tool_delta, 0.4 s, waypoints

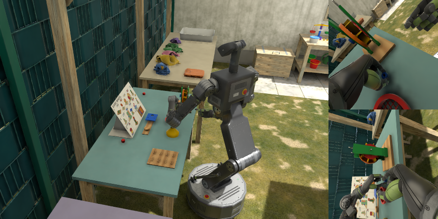R 304 1194 1979, -96 -26 -12, -23 48 85, 20, tips 15 22 124, 15 71 125, 6 44 75, -10 40 66, -22 39 60. L 145 1265 2008, 0 100 0, -40 0 -92, 7, tips 15 -31 124, 15 -62 126, 6 -44 74, -10 -40 65, -21 -39 59. Base. Camera 1282, 1 52 86, 100 -2 0

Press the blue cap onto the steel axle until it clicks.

R500500500t500500500i500500500m500500500r500500500l500500500 L500500500500500500493t501491498i501508498m500500495r500500496l500499496 B500500500
